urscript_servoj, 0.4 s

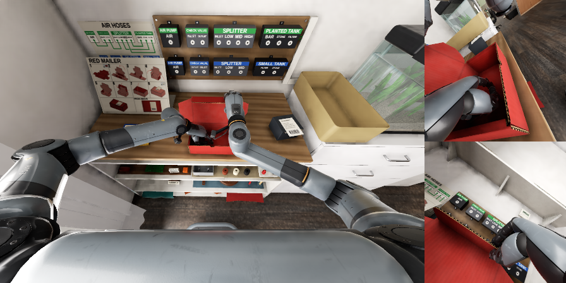R joints 25 39 -54 103 -57 -55 101, 625 -68 1015, 85 6 -53, 53 -1 85, 0, tips 16 41 123, 24 56 125, 6 57 127, -13 56 122. L joints 48 50 -69 100 76 -44 -20, 534 64 815, -2 4 -100, -29 96 4, 0, tips 36 -77 94, 30 -110 120, 6 -40 65, -13 -38 59. Torso joints 680. Base. Head 0 55. Camera 118 0 1424, 58 0 -82, 0 -100 0
servoj([0.4353, 0.6764, -0.9457, 1.8016, -0.9910, -0.9627, 1.7712]) # right
rq_move(255) # right
set_thumb([0.016, 0.041, 0.123]) # right
set_index([0.024, 0.056, 0.125]) # right
set_middle([0.006, 0.057, 0.127]) # right
set_ring([-0.013, 0.056, 0.122]) # right
servoj([0.8375, 0.8773, -1.1960, 1.7536, 1.3329, -0.7685, -0.3525]) # left
rq_move(255) # left
set_thumb([0.036, -0.077, 0.094]) # left
set_index([0.030, -0.110, 0.120]) # left
set_middle([0.006, -0.040, 0.065]) # left
set_ring([-0.013, -0.038, 0.059]) # left
set_torso([0.680])
set_base([0.000, 0.000, 0.0000])
set_head([-0.0017, 0.9608])

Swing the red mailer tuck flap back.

servoj([0.4520, 0.6892, -0.8969, 2.0120, -0.5759, -1.0833, 1.4337]) # right
rq_move(254) # right
set_thumb([0.020, 0.060, 0.115]) # right
set_index([0.023, 0.045, 0.121]) # right
set_middle([0.006, 0.045, 0.121]) # right
set_ring([-0.013, 0.050, 0.120]) # right
servoj([0.8497, 0.8560, -1.2232, 1.7275, 1.3029, -0.8001, -0.3293]) # left
set_thumb([0.036, -0.078, 0.095]) # left
set_index([0.029, -0.097, 0.124]) # left
set_torso([0.679])
set_base([0.000, 0.000, 0.0001])
